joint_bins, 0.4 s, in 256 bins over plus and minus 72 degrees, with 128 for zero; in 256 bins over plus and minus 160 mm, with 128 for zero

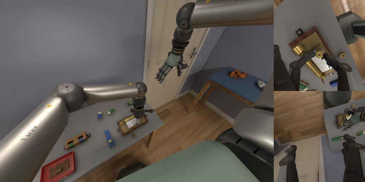R joints -29 136 31 103 -73 36 42, 502 -379 351, 0 0 -100, 0 100 0, 126, tips 0 -75 145, 23 74 147, 0 74 147, -23 74 147. L joints 87 -14 -106 76 -74 1 156, 431 -149 66, 0 1 -100, -90 43 1, 20, tips 0 19 145, 23 -103 129, 0 -19 148, -23 -102 129. Torso joints 786. Base. Camera 132 -30 694, 66 -23 -71, -34 -94 0

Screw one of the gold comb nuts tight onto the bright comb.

128 128 128 128 128 128 128 255 128 128 128 128 128 128 128 128 128 128 128 128 133 127 122 130 134 134 90 0 128 123 125 128 135 134 128 138 123 128 135 134 128 128 128 128
